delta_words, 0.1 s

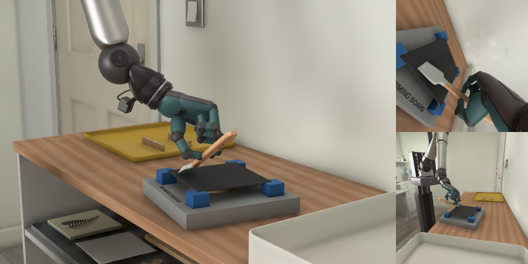R 17 308 1141, 31 80 -51, 89 -5 46, 4, tips 18 33 106, 19 59 108, 6 45 63, -10 43 56, -22 42 51. Base. Camera 419, 0 22 98, 100 0 0

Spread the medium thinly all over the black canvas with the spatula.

R right 17 near 60 tipaway 0 close 4t500504498i501492495m500500500r500500500l500500500 B500500500
